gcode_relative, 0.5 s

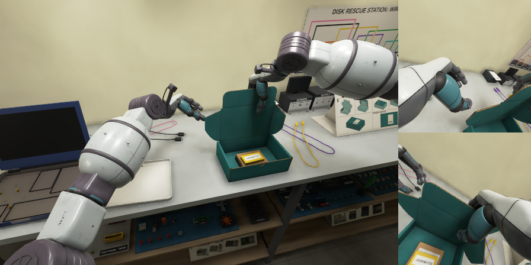R 869 -28 223, 1 -1 -100, 100 0 1, 39, tips 22 29 153, 30 88 155, 6 89 155. L 925 187 185, 1 -82 -57, -100 -1 0, 46, tips 21 -25 153, 30 -91 154, 6 -91 154. Base. Camera 248 325 586, 80 -16 -58, -21 -98 -2

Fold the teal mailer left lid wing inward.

T1 G91 G1 X-0.5 Y-0.1 Z-0.1 A0.0 B0.0 C0.0 S39.7
T2 G91 G1 X-0.5 Y0.2 Z0.3 A-0.3 B0.1 C0.0 S45.7
